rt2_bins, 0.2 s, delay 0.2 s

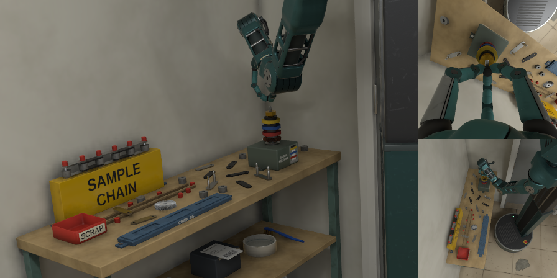R 262 -449 225, 0 0 -100, 49 87 0, 10, tips 0 -14 151, 12 7 152, -10 5 151. Base. Camera -13 1513 571, 23 -94 -23, -97 -22 -8

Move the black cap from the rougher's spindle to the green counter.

0 144 144 114 128 128 142 211 128 128 128 128 128 127 128 128 128 128 128 128
